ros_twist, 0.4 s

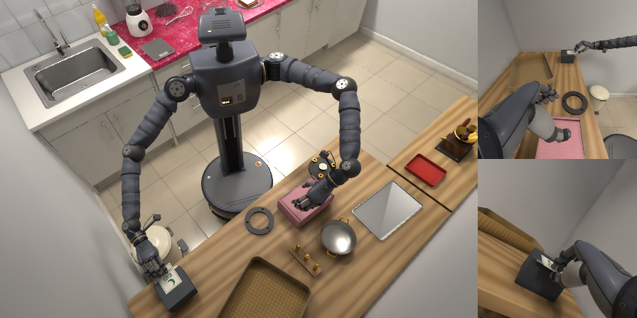R 700 -452 81, 69 27 -67, 62 25 75, 5, tips 15 37 125, 21 56 126, 4 58 125, -13 53 123, -28 54 110. L 605 136 198, -43 -38 -82, -67 75 0, 70, tips 15 -4 124, 21 -89 126, 4 -89 125, -13 -90 122, -28 -91 109. Base. Camera 1057 -191 1220, -56 12 -82, 28 96 -5

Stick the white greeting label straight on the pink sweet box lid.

right_twist: {linear: {x: -0.001, y: -0.001, z: 0.001}, angular: {x: 0.00, y: 0.00, z: 0.00}}
right_gripper: {position: 0.000}
right_thumb: {thumb_x: 0.002, thumb_y: 0.015, thumb_z: -0.004}
right_index: {index_x: 0.000, index_y: -0.005, index_z: -0.002}
right_middle: {middle_x: 0.000, middle_y: -0.005, middle_z: -0.003}
right_ring: {ring_x: 0.002, ring_y: -0.004, ring_z: -0.003}
right_little: {little_x: 0.000, little_y: 0.000, little_z: 0.000}
left_twist: {linear: {x: 0.000, y: 0.000, z: 0.000}, angular: {x: 0.00, y: 0.00, z: 0.00}}
left_gripper: {position: 0.070}
left_thumb: {thumb_x: 0.000, thumb_y: 0.000, thumb_z: 0.000}
left_index: {index_x: 0.000, index_y: 0.000, index_z: 0.000}
left_middle: {middle_x: 0.000, middle_y: 0.000, middle_z: 0.000}
left_ring: {ring_x: 0.000, ring_y: 0.000, ring_z: 0.000}
left_little: {little_x: 0.000, little_y: 0.000, little_z: 0.000}
cmd_vel: {linear: {x: 0.000, y: 0.000}, angular: {z: 0.000}}
